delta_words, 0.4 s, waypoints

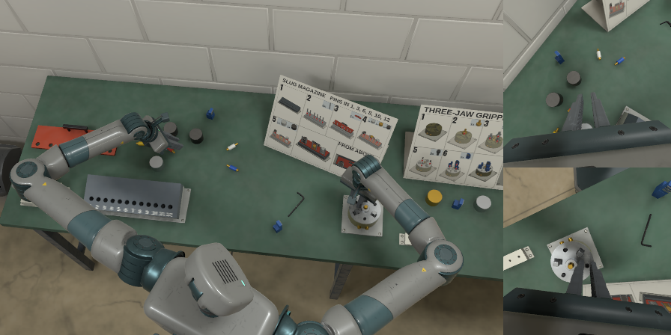R 263 1759 671, 0 100 -1, -78 1 62, 15. L -354 1725 890, 36 91 22, 53 0 -85, 19. Base. Camera 1846, -5 91 42, 100 5 0

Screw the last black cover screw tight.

R right 0 cw 40 tipright 1 close 15 L right 0 tipaway 0
